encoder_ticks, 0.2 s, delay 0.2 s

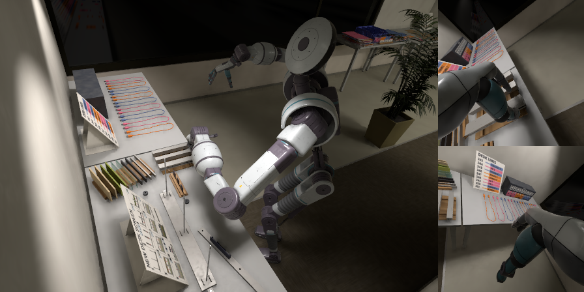R joints 21 86 9 132 -113 71 -136, 562 -407 351, 0 0 -100, 100 0 0, 119, tips 21 -14 152, 30 130 154, 6 130 155. L joints 64 41 -59 115 49 -63 12, 617 28 87, -1 0 -100, -63 77 1, 32, tips 21 -21 153, 22 -93 155, 9 -54 93. Torso joints 481. Base. Camera 290 1230 1150, 11 -77 -63, -97 -21 8
2292,3027,2148,3545,762,2851,499,119,21,-14,152,30,130,154,6,130,155,2772,2512,1374,3355,2604,1329,2182,32,21,-21,153,22,-93,155,9,-54,93,481,0,0,2048

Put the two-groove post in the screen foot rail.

2292,3026,2148,3545,762,2851,499,119,21,-13,152,30,130,154,6,130,155,2770,2511,1373,3349,2613,1337,2171,32,21,-22,153,21,-93,155,8,-54,93,482,0,0,2048
